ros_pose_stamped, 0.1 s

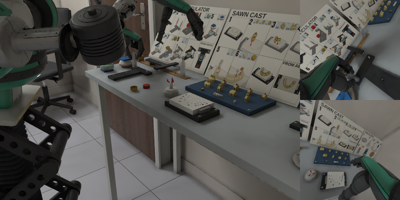R 550 7 240, 0 0 -100, 100 0 0, 96, tips 15 -12 123, 21 106 124, 4 106 125, -13 107 122, -28 104 102. L 417 467 66, -1 -1 -100, -100 -5 1, 14, tips 15 -30 124, 23 -58 125, 6 -61 125, -10 -41 56, -22 -42 51. Base. Camera 401 -904 428, 5 92 -39, 100 -8 -5
right_pose: {position: {x: 0.5504, y: 0.0068, z: 0.2401}, orientation: {x: -0.707, y: -0.707, z: 0.000, w: 0.000}}
right_gripper: {position: 0.0960}
right_thumb: {thumb_x: 0.0150, thumb_y: -0.0120, thumb_z: 0.1231}
right_index: {index_x: 0.0211, index_y: 0.1056, index_z: 0.1242}
right_middle: {middle_x: 0.0040, middle_y: 0.1063, middle_z: 0.1253}
right_ring: {ring_x: -0.0125, ring_y: 0.1067, ring_z: 0.1216}
right_little: {little_x: -0.0281, little_y: 0.1044, little_z: 0.1022}
left_pose: {position: {x: 0.4172, y: 0.4666, z: 0.0664}, orientation: {x: 0.726, y: -0.688, z: 0.000, w: 0.005}}
left_gripper: {position: 0.0141}
left_thumb: {thumb_x: 0.0146, thumb_y: -0.0303, thumb_z: 0.1239}
left_index: {index_x: 0.0233, index_y: -0.0579, index_z: 0.1252}
left_middle: {middle_x: 0.0063, middle_y: -0.0609, middle_z: 0.1250}
left_ring: {ring_x: -0.0099, ring_y: -0.0414, ring_z: 0.0564}
left_little: {little_x: -0.0222, little_y: -0.0422, little_z: 0.0512}
base: {forward: 0.0000, left: 0.0000, turn_left: 0.000}

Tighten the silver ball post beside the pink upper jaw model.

right_pose: {position: {x: 0.5504, y: 0.0074, z: 0.2401}, orientation: {x: -0.707, y: -0.707, z: 0.000, w: 0.000}}
right_thumb: {thumb_x: 0.0149, thumb_y: -0.0120, thumb_z: 0.1231}
left_pose: {position: {x: 0.4192, y: 0.4649, z: 0.0680}, orientation: {x: 0.563, y: -0.826, z: 0.008, w: 0.006}}
left_gripper: {position: 0.0003}
left_thumb: {thumb_x: 0.0158, thumb_y: -0.0417, thumb_z: 0.1211}
left_index: {index_x: 0.0233, index_y: -0.0539, index_z: 0.1242}
left_middle: {middle_x: 0.0063, middle_y: -0.0559, middle_z: 0.1230}
left_ring: {ring_x: -0.0099, ring_y: -0.0434, ring_z: 0.0554}
left_little: {little_x: -0.0219, little_y: -0.0424, little_z: 0.0510}
